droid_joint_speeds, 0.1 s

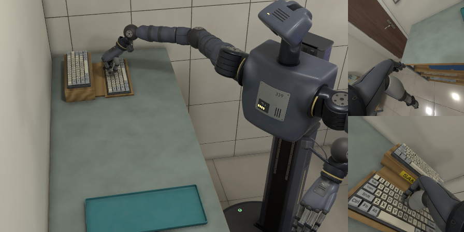R joints 110 123 -105 62 96 -53 -29, 148 -840 48, 0 0 -100, 80 -60 0, 0, tips 14 39 124, 17 51 125, 6 43 73, -9 40 64, -22 39 58. L joints 79 84 -59 125 76 -79 41, 460 350 224, 0 0 -100, -100 0 0, 96, tips 15 12 123, 21 -106 124, 4 -106 125, -13 -107 122, -28 -104 102. Torso joints 685. Base. Camera 1397 694 1284, -59 -54 -61, -68 74 1

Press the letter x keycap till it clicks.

[0.00, 0.00, 0.00, 0.00, 0.00, 0.00, 0.00, 1.00, 0.000, 0.000, 0.000, 0.000, 0.000, 0.000, 0.000, 0.000, 0.000, 0.000, 0.000, 0.000, 0.000, 0.000, 0.000, 0.00, 0.00, 0.00, 0.00, 0.00, 0.00, 0.00, 0.00, 0.000, 0.000, 0.000, 0.000, 0.000, 0.000, 0.000, 0.000, 0.000, 0.000, 0.000, 0.000, 0.000, 0.000, 0.000, 0.000, 0.000, 0.000, 0.00]
